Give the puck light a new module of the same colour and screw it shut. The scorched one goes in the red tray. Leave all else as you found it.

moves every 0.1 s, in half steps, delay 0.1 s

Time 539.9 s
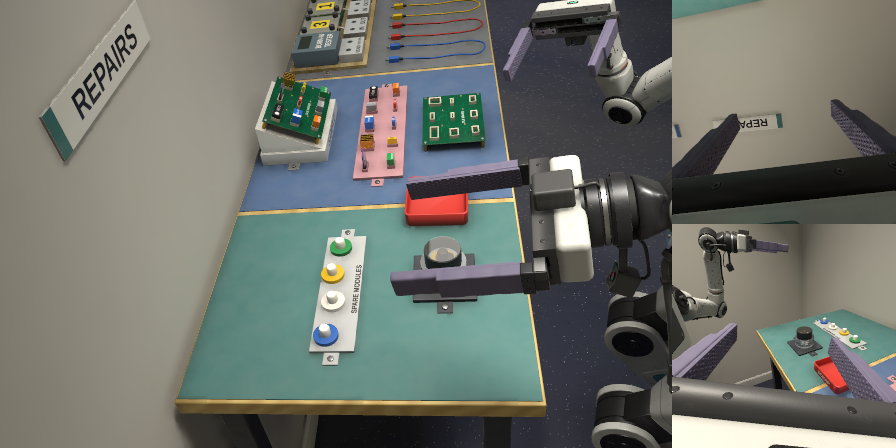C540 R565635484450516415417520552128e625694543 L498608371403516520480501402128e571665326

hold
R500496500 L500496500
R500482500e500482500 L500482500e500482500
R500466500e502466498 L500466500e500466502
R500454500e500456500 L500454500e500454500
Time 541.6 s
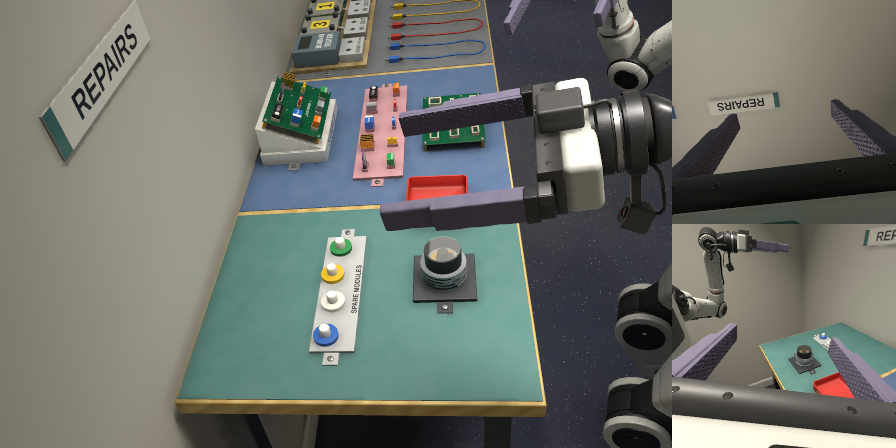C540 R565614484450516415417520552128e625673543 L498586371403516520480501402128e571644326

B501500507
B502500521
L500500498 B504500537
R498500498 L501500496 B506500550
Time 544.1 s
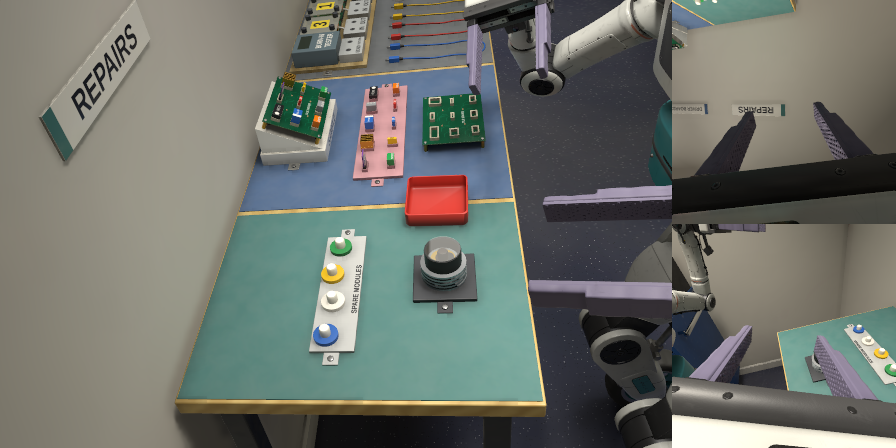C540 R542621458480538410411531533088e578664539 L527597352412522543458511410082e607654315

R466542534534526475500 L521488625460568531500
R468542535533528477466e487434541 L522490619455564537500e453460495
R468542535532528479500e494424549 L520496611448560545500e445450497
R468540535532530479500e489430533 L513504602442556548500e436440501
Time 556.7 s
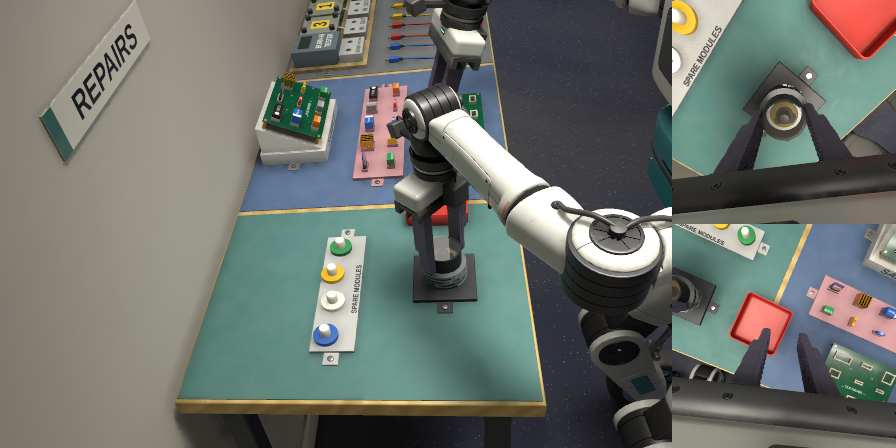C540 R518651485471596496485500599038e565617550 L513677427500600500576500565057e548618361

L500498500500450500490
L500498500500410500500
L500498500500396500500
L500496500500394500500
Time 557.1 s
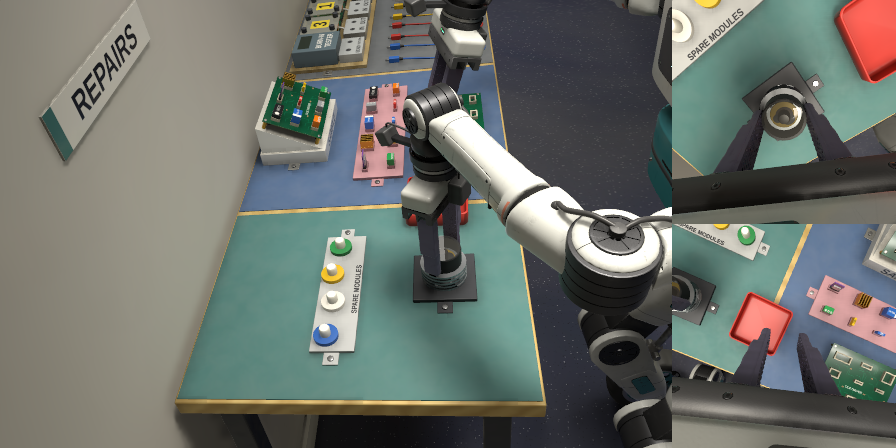C540 R518651485471596496485500599038e565617550 L513677427500600500547500588057e548618361

L500496500500394500500
L500496500500394500500
L500496500500394500500
L500494500500394500500
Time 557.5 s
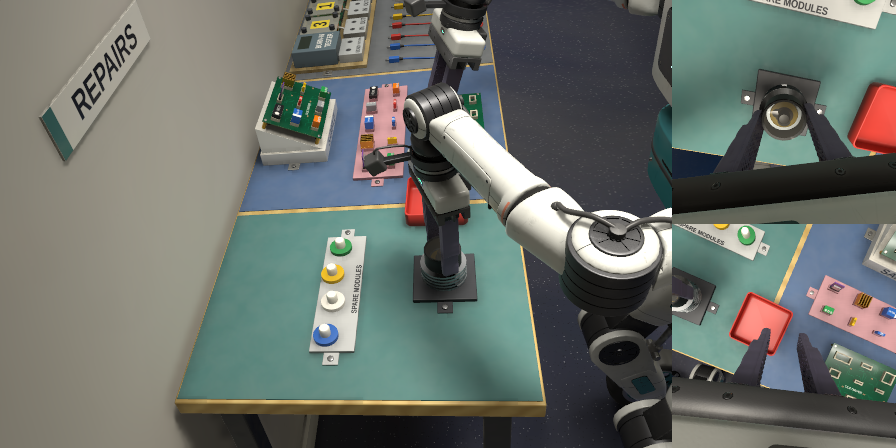C540 R518651485471596496485500599038e565617550 L513677427500600500468500595057e548618361

L500494500500394500500
L499494502500394500500
L499494502500394500500
L499494502500394500500
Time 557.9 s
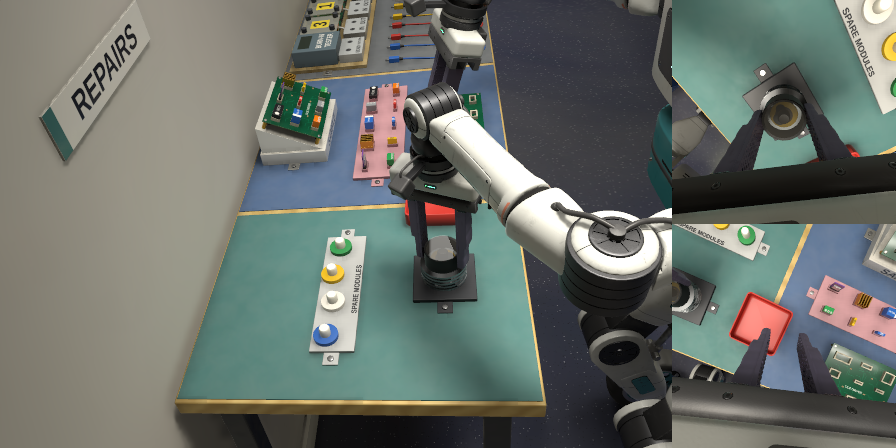C540 R518651485471596496485500599038e565617550 L513677427500600500409500541057e548618361

L499494502500394500500
L499494502500392500500
L499494502500392500500
L499494502500394500500
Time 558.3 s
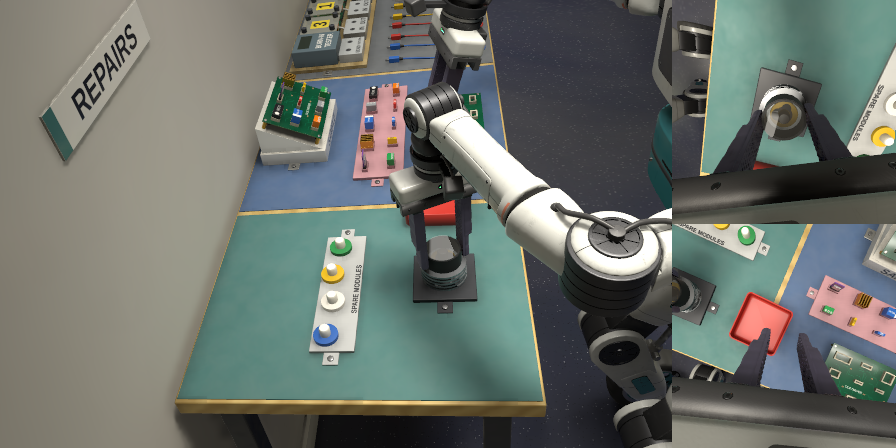C540 R518651485471596496485500599038e565617550 L513676427500600500408500461057e548619362

L499494502500394500500
L499494502500394500500
L499494502502394501500
L499494502502394501500
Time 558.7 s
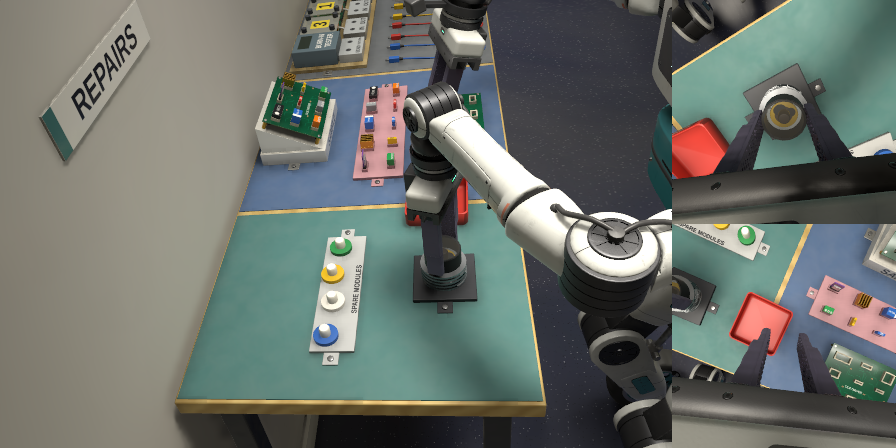C540 R518651485471596496485500599038e565617550 L513676427500600500465500406057e548619362

L499494502500394500500
L499494502500394500500
L499494502502394501500
L500494500500394500500
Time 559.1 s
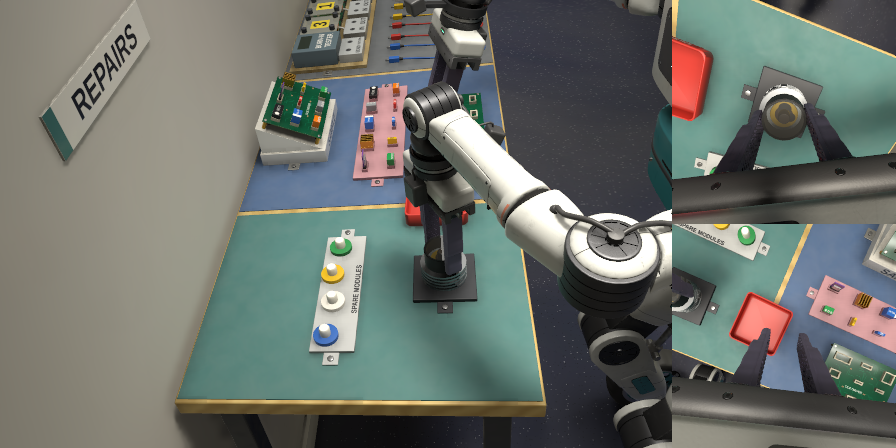C540 R518651485471596496485500599038e565617550 L513676427500600500545500410057e548619362

L500494500500394500500
L500494500500394500500
L500494500500394500500
L500494500500404500500
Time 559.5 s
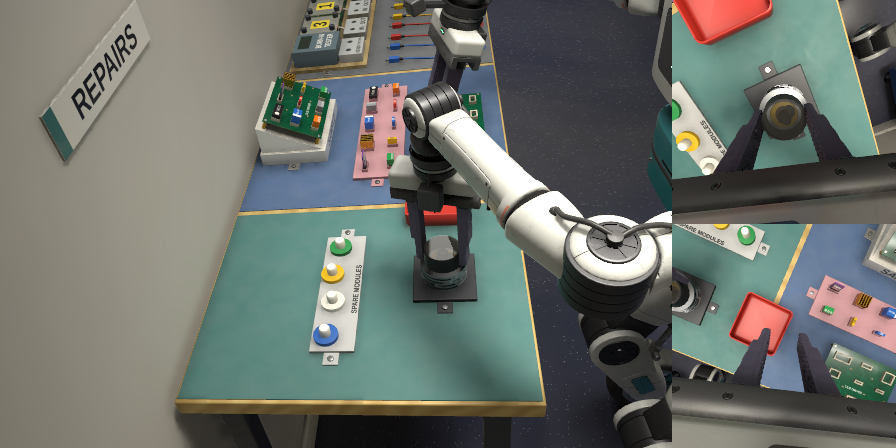C540 R518651485471596496485500599038e565617550 L513676427500600500596500471057e548620362

L500494500500444500500
L500494500500482500500
hold
hold
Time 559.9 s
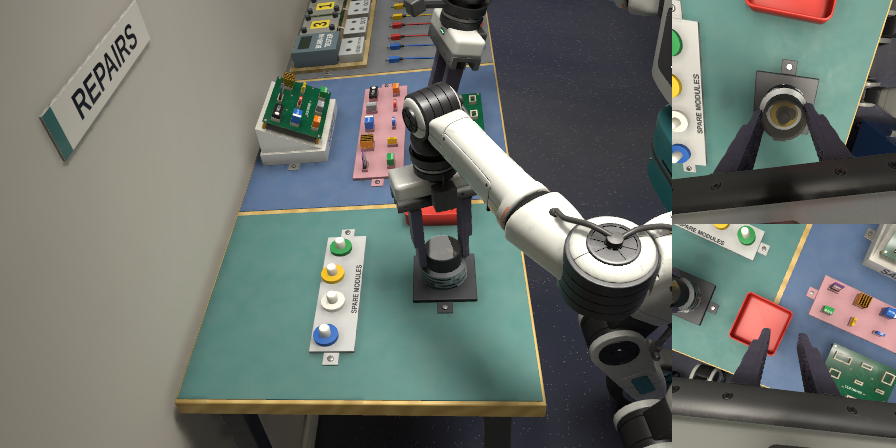C540 R518651485471596496485500599038e565617550 L513676427500600500599500516057e548620362

L500500500
hold
hold
hold
L500500500500500500512
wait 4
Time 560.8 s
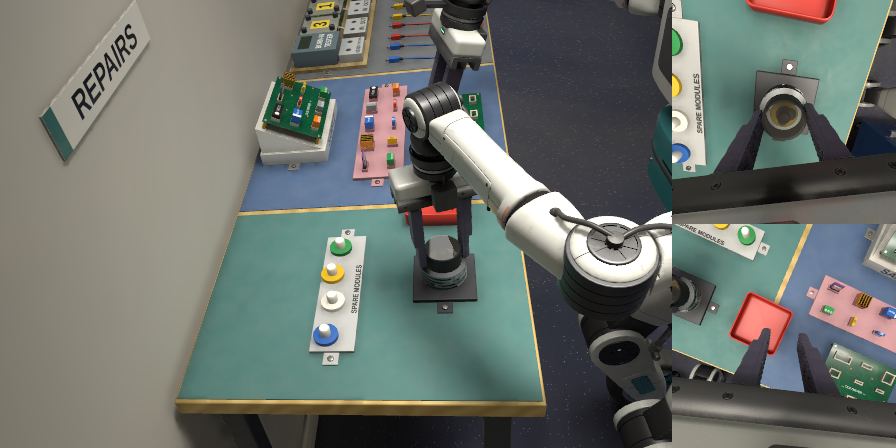C540 R518651485471596496485500599038e565617550 L513676428500600500599500517059e548620362

hold
L502500501500504500500
L500498500500540500500
L500498500500584500500
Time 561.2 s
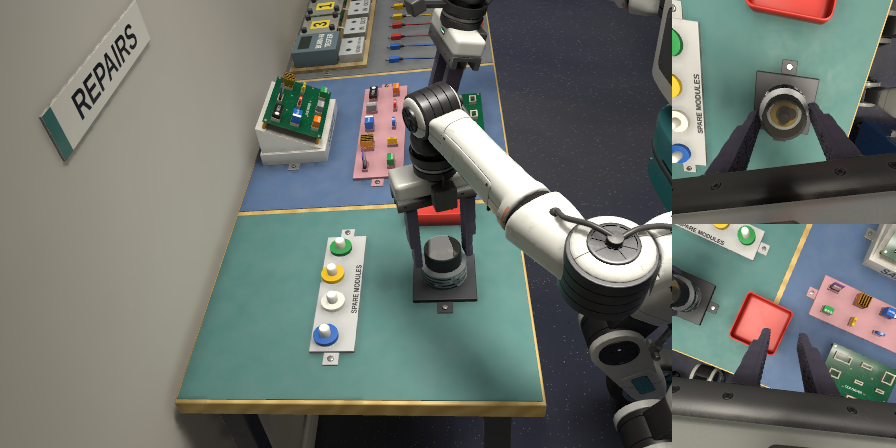C540 R518651485471596496485500599038e565617550 L513676428500600500599500515069e548620362

L500498500500602500500
L500500500500606500500
L500500500500606500500
L500500500500606500500
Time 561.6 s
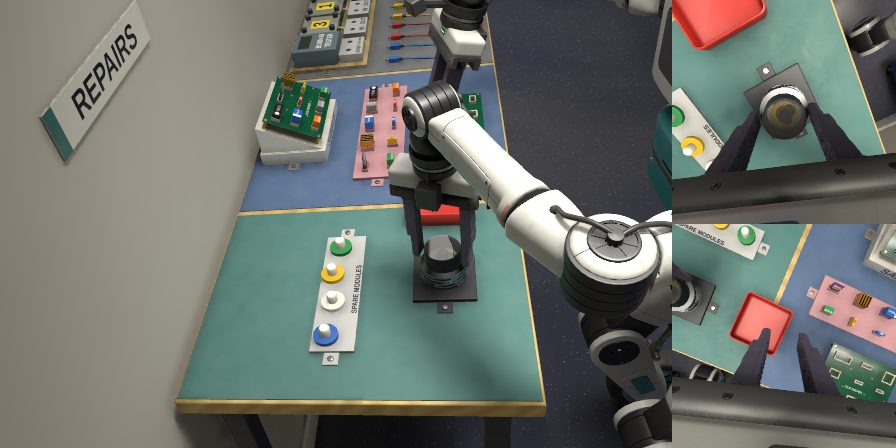C540 R518651485471596496485500599038e565617550 L513676427500600500584500447069e548620362

L500502500502606501500
L500502500502606501500
L500500500499606502500
L500500500499606502500
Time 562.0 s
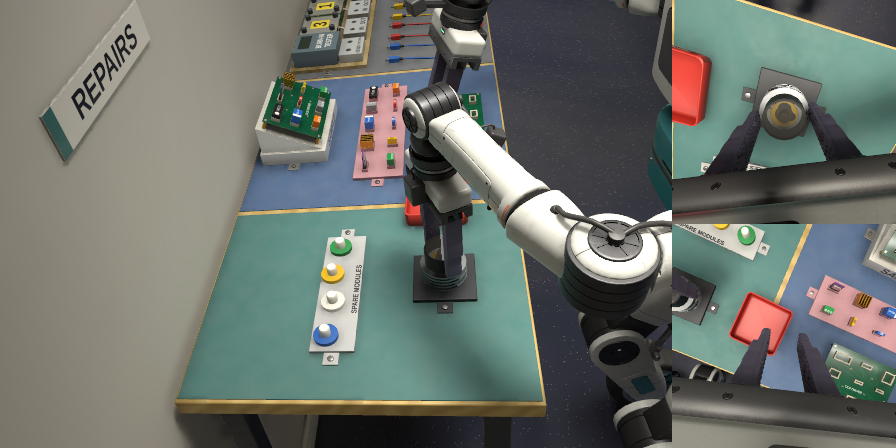C540 R518651485471596496485500599038e565617550 L513676427500600500519500402069e548619362

L500500500500606500500
L498500499500606500500
L498500499500606500500
L500500500500606500500
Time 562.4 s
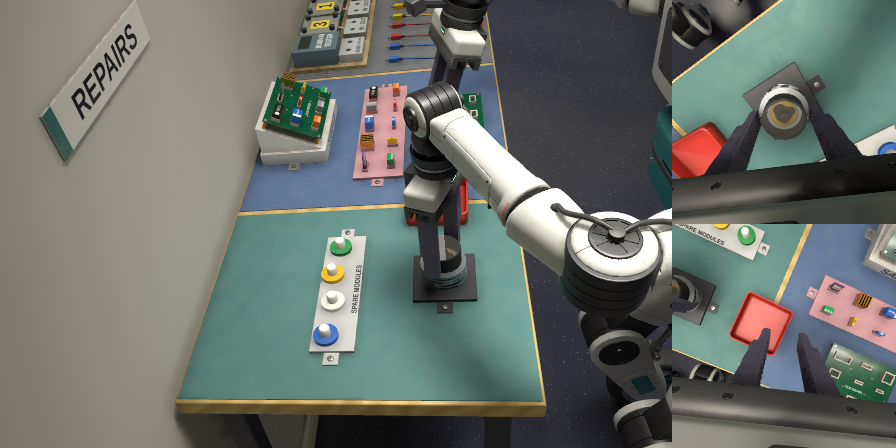C540 R518651485471596496485500599038e565617550 L513676427500600500441500419069e548619362

L500500500500604500500
L500500500500604500500
L500500500500606500500
L500500500500606500500
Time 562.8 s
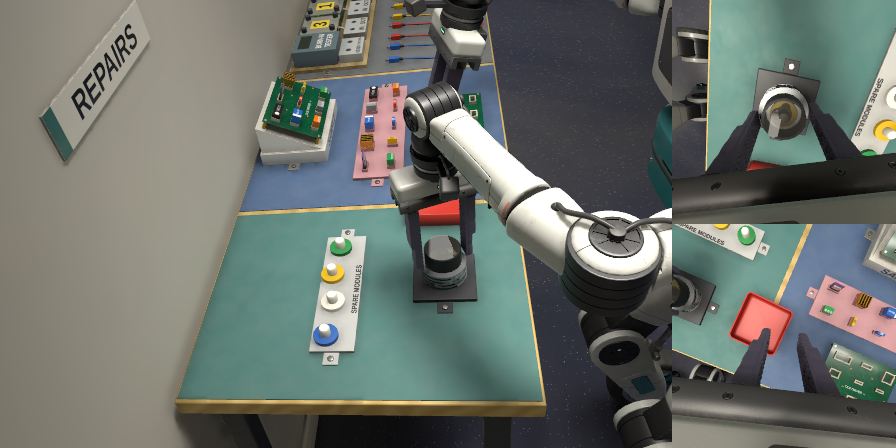C540 R518651485471596496485500599038e565617550 L513676427500600500401500487069e548618362

L500500500500606500500
L500500500500606500500
L500500500500606500500
L500500500498606499500
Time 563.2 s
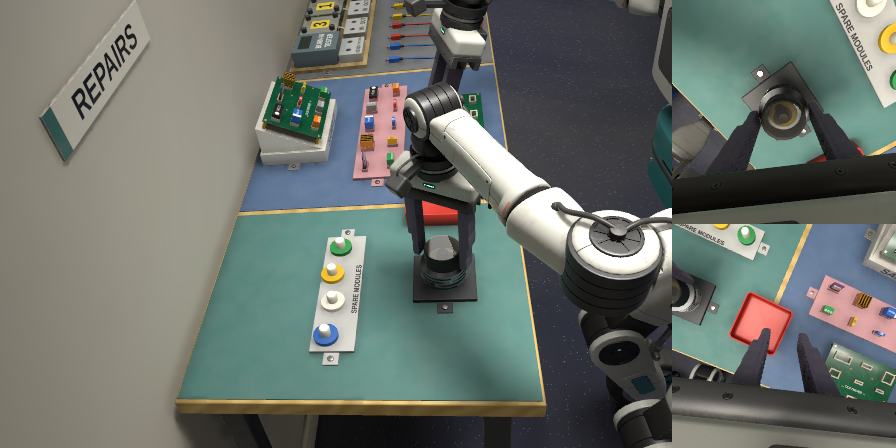C540 R518651485471596496485500599038e565617550 L513676428500600501423499564069e548618361

L500500500498606499500
L500500500500606500500
L500500500500606500500
L500500500500606500500
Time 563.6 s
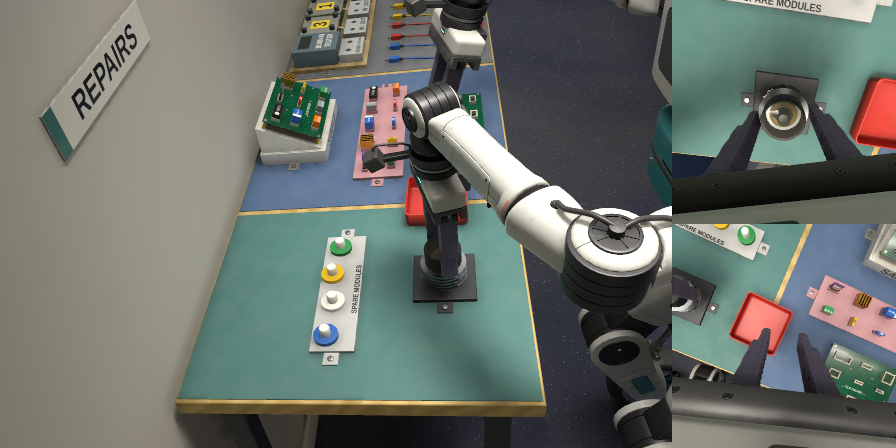C540 R518651485471596496485500599038e565617550 L513676428500600500494500600069e548618362

L502500501500606500500
L500500500500600500500
L500500500500564500500
L500500500500524500500
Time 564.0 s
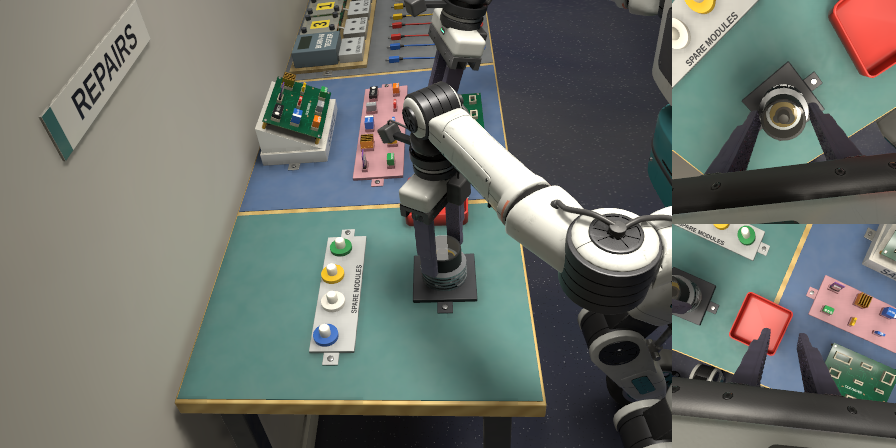C540 R518651485471596496485500599038e565617550 L513676428500600500567500574069e548618362

hold
hold
L500500500500498500460
L500500500500500500460
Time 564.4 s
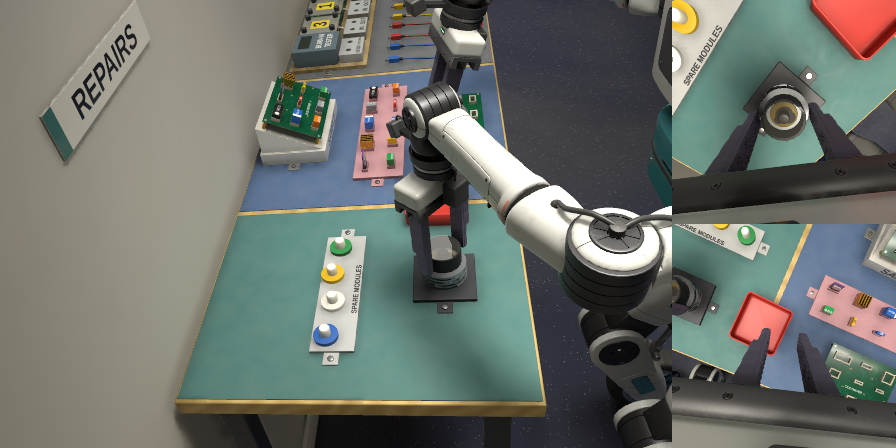C540 R518651485471596496485500599038e565617550 L513676428500600500575500566069e548617362

L500500500500500500460
L500500500500500500460
L500500500500494500490
L500498500500458500490
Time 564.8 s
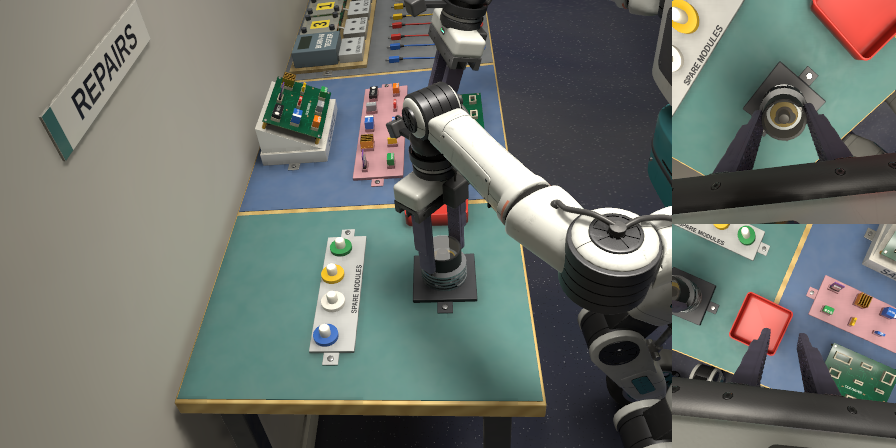C540 R518651485471596496485500599038e565617550 L513676427500600500575500566057e548617362

L500498500500418500490
L500498500500398500500
L500496500500394500500
L500496500500394500500
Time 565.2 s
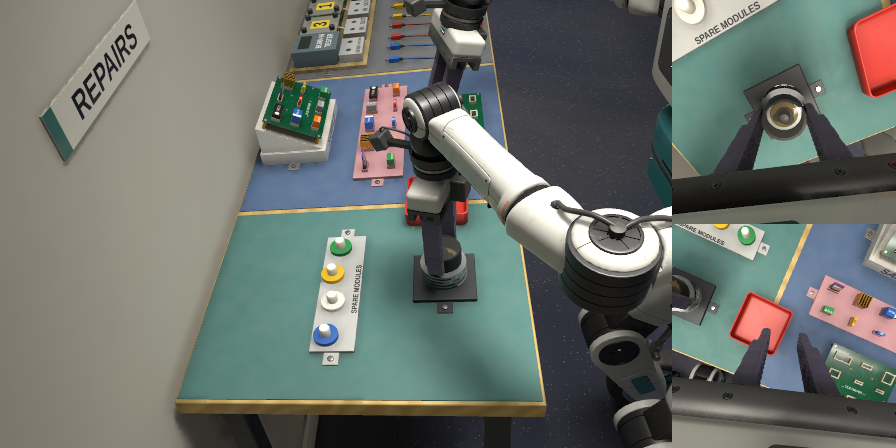C540 R518651485471596496485500599038e565617550 L513676427500600500531500595057e548618362

L500496500500394500500
L502494501500394500500
L502494501500394500500
L502494501500394500500
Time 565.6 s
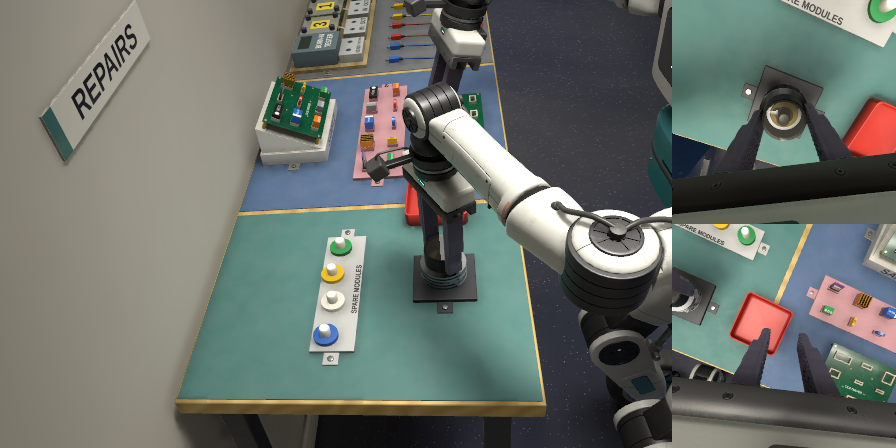C540 R518651485471596496485500599038e565617550 L513676427500600500452500588057e548618361

L502494501500394500500
L502494501500394500500
L499494502500394500500
L499494502500394500500
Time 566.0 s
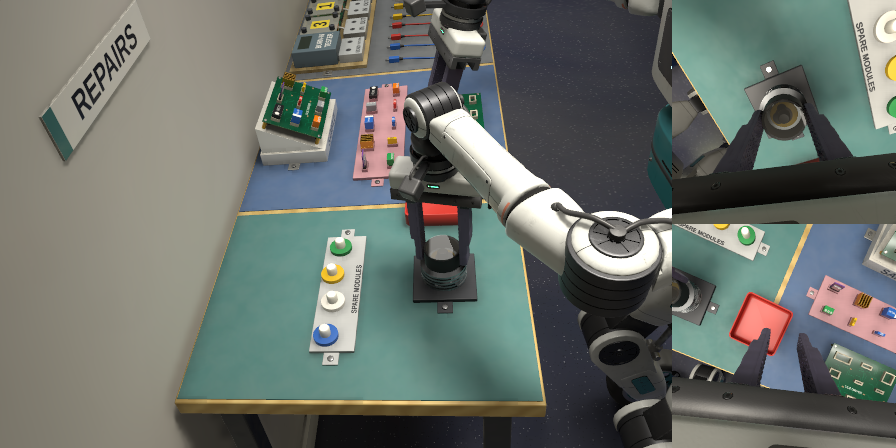C540 R518651485471596496485500599038e565617550 L513676427500600500403500525057e548618361

L499494502500394500500
L499494502500394500500
L499494502500394500500
L499494502500394500500
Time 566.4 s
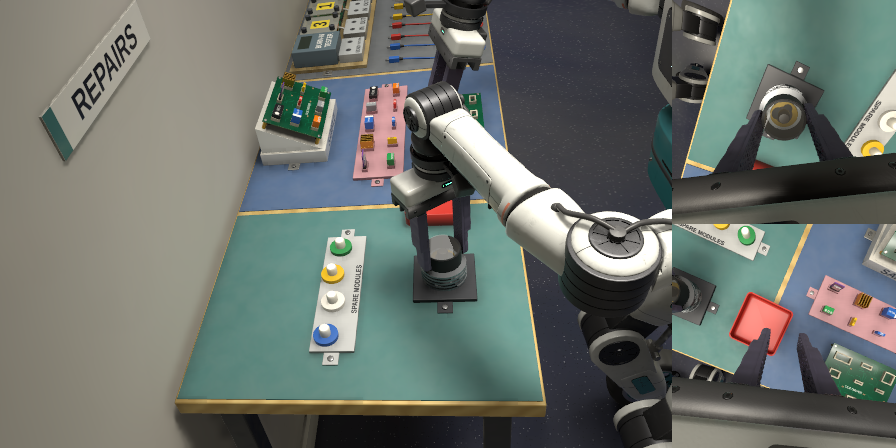C540 R518651484471596496485500599038e565617550 L513676427500600500415500447057e548618362

L499494502500394500500
L499494502500394500500
L499494502500394500500
L499494502500394500500
